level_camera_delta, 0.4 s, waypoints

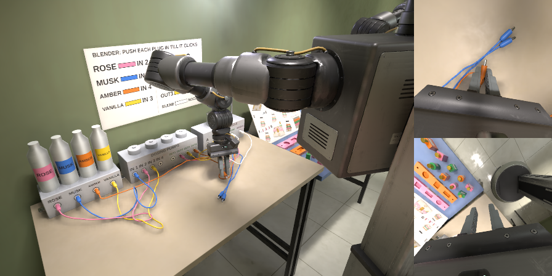R 527 342 886, 0 100 0, 22 0 -98, 26. L 57 545 780, 7 97 -24, -96 0 -30, 12. Camera 590, -1 45 89, 100 2 0

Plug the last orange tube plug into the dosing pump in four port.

R500500499500500500500 L461452497500408500488
